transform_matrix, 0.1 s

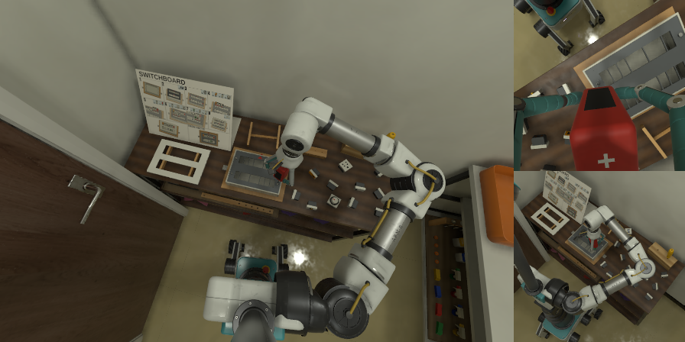R 456 -66 182, 0 5 -100, 94 34 2, 38, tips 0 -28 197, 28 11 198, -14 12 197. Base. Camera 161 -1 954, 36 4 -93, 9 -100 0
matrix: -0.343 0.939 0.002 0.456 0.938 0.343 0.046 -0.066 0.043 0.018 -0.999 0.182; gripper: 0.038; thumb: 0.000 -0.028 0.197; index: 0.028 0.011 0.198; middle: -0.014 0.012 0.197
base: 0.000 0.000 0.000

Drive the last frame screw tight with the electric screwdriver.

matrix: -0.343 0.939 0.004 0.456 0.938 0.342 0.046 -0.065 0.042 0.019 -0.999 0.184; gripper: 0.024; thumb: 0.000 0.004 0.187; index: -0.016 -0.016 0.176; middle: 0.014 -0.009 0.182
